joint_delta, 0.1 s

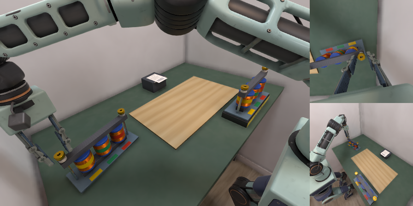R joints -22 61 48 53 -41 80 -132, 525 430 957, 0 0 -100, -19 98 0, 40. Torso joints 348. Base. Camera 130 384 1276, 64 -52 -57, -68 -73 -9

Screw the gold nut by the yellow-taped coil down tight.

R500500501500500499493500 B500500500
